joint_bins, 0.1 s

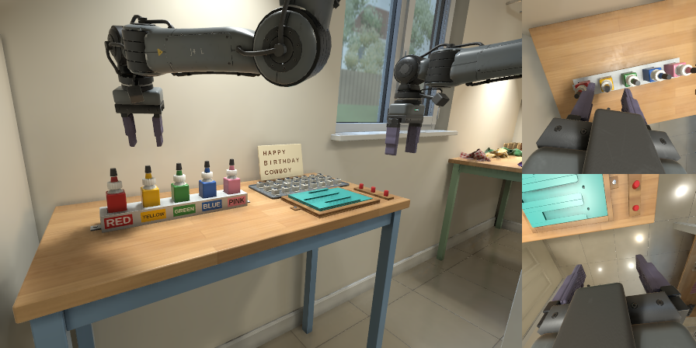R joints -38 -1 2 131 -2 -94 0, 219 -250 180, 0 0 -100, 0 -100 0, 94. L joints 15 -8 33 92 -23 -90 -34, 523 359 203, 27 -12 -96, -41 -91 0, 51. Torso joints 692. Base. Camera -165 485 269, 81 -55 -22, -56 -83 2

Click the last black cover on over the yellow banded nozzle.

done
